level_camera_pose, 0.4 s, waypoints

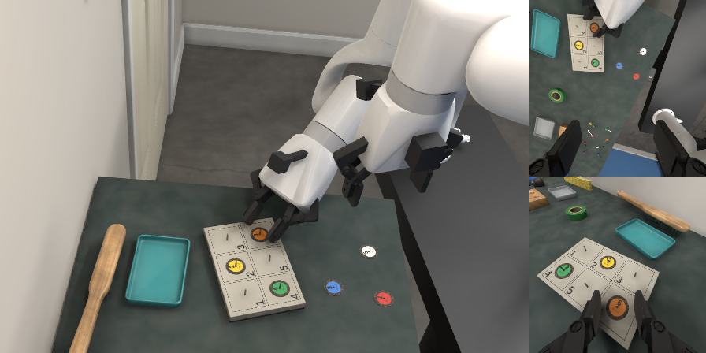R 85 837 761, -54 58 -61, -75 0 67, 44. L 213 595 615, -2 100 3, 94 1 34, 89. Camera 880, 7 69 72, 100 -10 0
R521709440446558439425500567044 L553649404498600503594501534089

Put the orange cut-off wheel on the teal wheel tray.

R521710440446558439425500567028
